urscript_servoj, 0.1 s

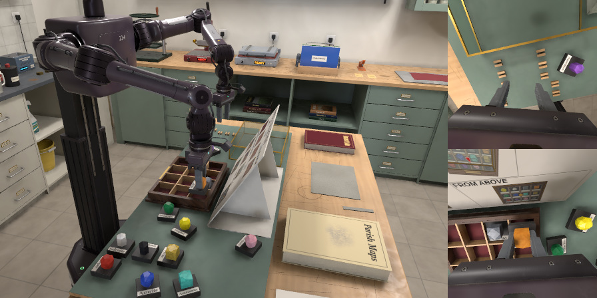R joints 94 25 -115 66 -69 13 123, 591 -192 95, 0 0 -100, 18 -98 0, 27. L joints 111 56 -126 108 -68 5 -50, 451 290 123, 0 0 -100, -15 -99 0, 50. Torso joints 818. Base. Camera 1021 -993 673, -36 82 -45, 91 41 2
servoj([1.6491, 0.4291, -2.0154, 1.1600, -1.2116, 0.2221, 2.1457]) # right
rq_move(191) # right
servoj([1.9316, 0.9799, -2.2064, 1.8790, -1.1933, 0.0857, -0.8661]) # left
rq_move(138) # left
set_torso([0.818])
set_base([0.000, 0.000, 0.0000])

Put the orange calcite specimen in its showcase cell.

servoj([1.6261, 0.4276, -2.0133, 1.1390, -1.1944, 0.2236, 2.1406]) # right
rq_move(255) # right
set_base([0.000, 0.000, 0.0001])
